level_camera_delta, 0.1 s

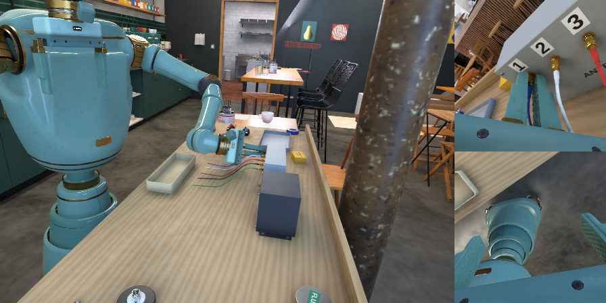R -304 94 599, 0 100 0, -50 0 -87, 110. L 133 334 902, 97 20 15, -9 86 -50, 7. Base. Camera 1255, 2 35 94, 100 -5 0

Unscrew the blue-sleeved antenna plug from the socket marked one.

R500500500 L500500500476500504497 B500500500
